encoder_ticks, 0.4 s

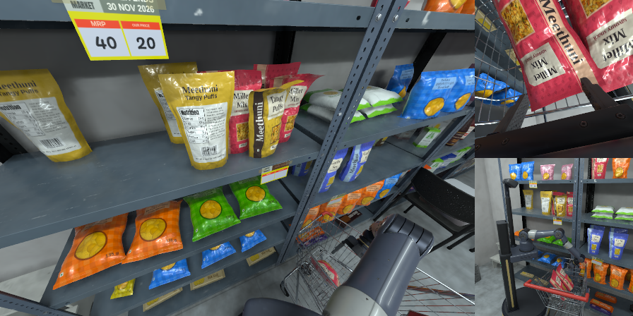R joints 39 89 43 9 93 10, 427 -247 766, -44 55 -71, -78 -62 1, 88. Torso joints 577. Base. Head 13 38. Camera 26 172 1616, 77 18 -61, 23 -97 0
2486,3057,2538,2150,3101,2164,88,577,0,0,2048,2201,2476

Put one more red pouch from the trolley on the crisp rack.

2477,3097,2598,2164,2998,2153,88,577,0,0,2048,2200,2476
